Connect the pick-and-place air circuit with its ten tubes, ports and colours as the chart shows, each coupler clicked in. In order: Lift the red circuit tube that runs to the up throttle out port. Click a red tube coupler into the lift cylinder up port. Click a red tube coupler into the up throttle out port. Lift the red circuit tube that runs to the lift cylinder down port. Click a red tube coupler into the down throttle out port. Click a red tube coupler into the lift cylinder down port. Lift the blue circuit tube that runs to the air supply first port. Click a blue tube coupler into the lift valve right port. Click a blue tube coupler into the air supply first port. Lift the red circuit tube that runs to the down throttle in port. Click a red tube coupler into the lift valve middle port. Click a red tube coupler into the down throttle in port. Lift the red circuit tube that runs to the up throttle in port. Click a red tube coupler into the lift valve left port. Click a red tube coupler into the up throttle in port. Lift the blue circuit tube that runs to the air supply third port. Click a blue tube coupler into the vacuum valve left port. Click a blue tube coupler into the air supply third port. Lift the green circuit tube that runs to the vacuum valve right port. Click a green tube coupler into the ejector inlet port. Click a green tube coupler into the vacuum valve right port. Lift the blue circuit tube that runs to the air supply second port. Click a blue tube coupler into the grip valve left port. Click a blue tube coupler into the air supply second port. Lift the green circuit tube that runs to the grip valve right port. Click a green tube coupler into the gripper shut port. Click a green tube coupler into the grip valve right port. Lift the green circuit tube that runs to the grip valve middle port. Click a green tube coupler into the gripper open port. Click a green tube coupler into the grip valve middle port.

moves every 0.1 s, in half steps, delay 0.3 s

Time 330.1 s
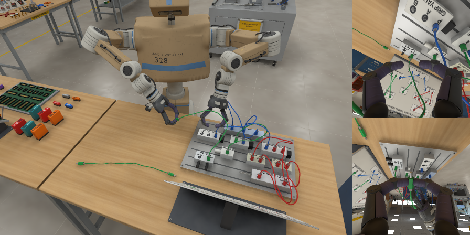C543 R493671429560579484526500597007t500488629i500511630e410590472 L533674428470586460592537511030t500524630i500477631e604603482

L408460534494520538500e506524501
L411472515492518538500
L414494483492518538500
L426510460493514530500
L442514459495508518500
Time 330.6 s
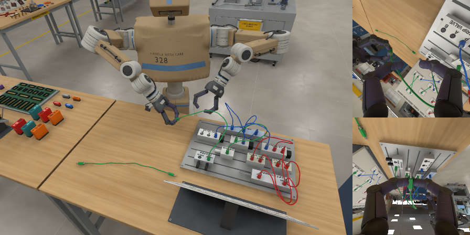C543 R493671429560579485526500597007t500488629i500511630e410590472 L515662439437569464575566494030t500524630i500477631e609609486

L461510471
hold
L496498500497500501500
hold
L499498502499500502500
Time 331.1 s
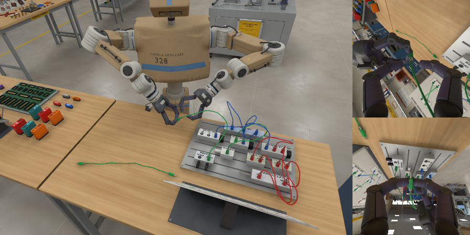C543 R493671429560579484526500597007t500488629i500511630e410590472 L500664431423555468562577485030t500524630i500477631e603617480

hold
hold
L486504497
L475512492501500503500
L471516490503502504500
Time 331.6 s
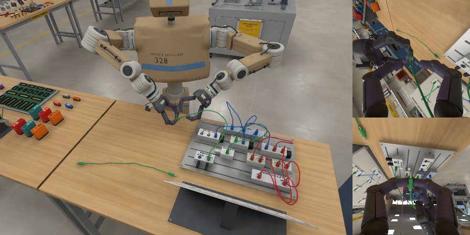C543 R493671429560579484526500597007t500488629i500511630e410590472 L500664431422554468561578485030t500524630i500477631e603618480

L472516493
L476512494
L480510494
hold
L496500503
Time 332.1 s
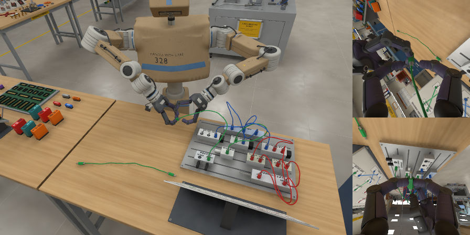C543 R493671429560579484526500597007t500488629i500511630e410590472 L494668429421553469559579485030t500524630i500477631e598621476

hold
hold
hold
hold
L497496501
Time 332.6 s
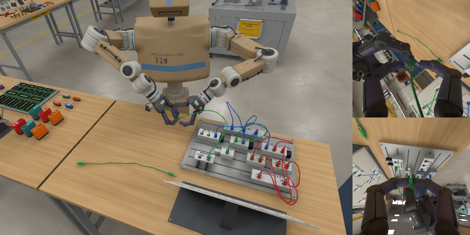C543 R493671429560579484526500597007t500488629i500511630e410590472 L492669428421553469559579485030t500524630i500477631e596622475

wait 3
Lt500494501i500505500
hold
L501496503t500495500i500505500
Li500505500e500496500
Lt500498500i500505500
Lt500503500i500505500
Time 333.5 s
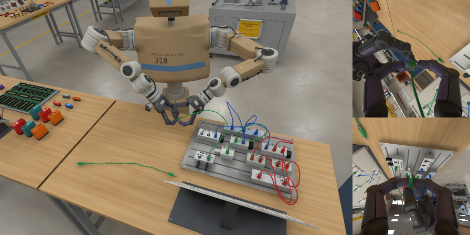C543 R493671429560579484526500597007t500488629i500511630e410590472 L492669428421553469559579485021t500518630i500481631e596622475

Li500505500
Li500505500
Lt500498499i500502498
Lt500495499i500505497
Lt500494500i500501499
